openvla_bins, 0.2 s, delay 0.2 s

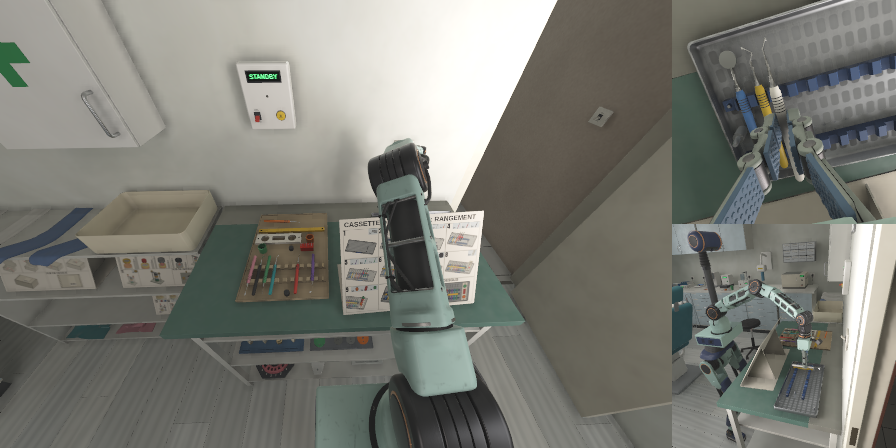R 245 -16 907, 0 72 69, 100 -2 3, 10. Base. Camera 682, 0 -73 -69

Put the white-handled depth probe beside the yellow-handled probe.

128 128 128 128 128 128 13 128 128 128
